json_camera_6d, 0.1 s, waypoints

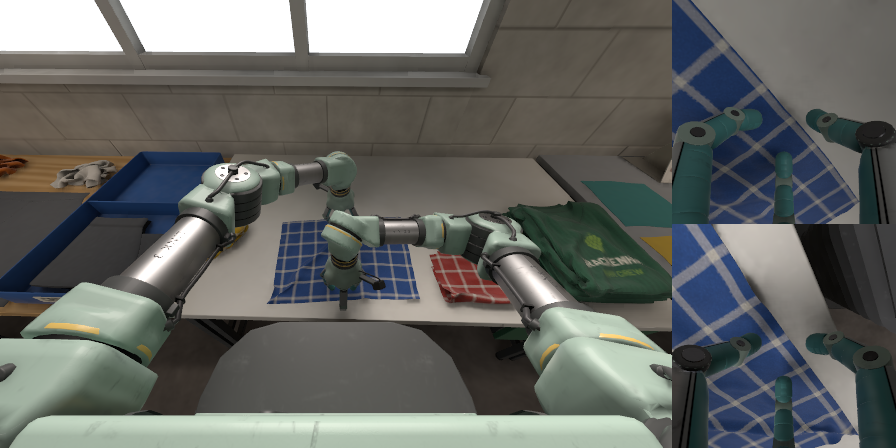R 18 184 607, 0 71 71, -87 35 -35, 48, tips 0 -32 147, 27 16 146, -28 16 146. L 18 -29 789, 4 48 88, 6 -88 48, 48, tips 0 32 147, 27 -16 146, -28 -16 146. Base. Head 0 49. Camera 1430, 0 -66 -75
{"right": {"position": [0.018, 0.184, 0.607], "rotation": [0.496, 0.615, -0.613, -0.868, 0.350, -0.351], "gripper": 0.048, "thumb": [0.000, -0.032, 0.147], "index": [0.027, 0.016, 0.146], "middle": [-0.028, 0.016, 0.146]}, "left": {"position": [0.018, -0.029, 0.789], "rotation": [-0.997, -0.033, 0.063, 0.059, -0.876, 0.479], "gripper": 0.048, "thumb": [0.000, 0.032, 0.147], "index": [0.027, -0.016, 0.146], "middle": [-0.028, -0.016, 0.146]}, "base": [0.000, 0.000, 0.000], "head": [0.000, 0.849]}

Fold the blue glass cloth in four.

{"right": {"position": [0.018, 0.195, 0.619], "rotation": [0.501, 0.614, -0.610, -0.865, 0.354, -0.355], "gripper": 0.048, "thumb": [0.000, -0.033, 0.147], "index": [0.027, 0.016, 0.146], "middle": [-0.028, 0.016, 0.146]}, "left": {"position": [0.018, -0.018, 0.800], "rotation": [-0.997, -0.033, 0.064, 0.060, -0.877, 0.477], "gripper": 0.047, "thumb": [0.000, 0.032, 0.147], "index": [0.027, -0.016, 0.146], "middle": [-0.028, -0.016, 0.146]}, "base": [0.000, 0.000, 0.000], "head": [0.009, 0.847]}
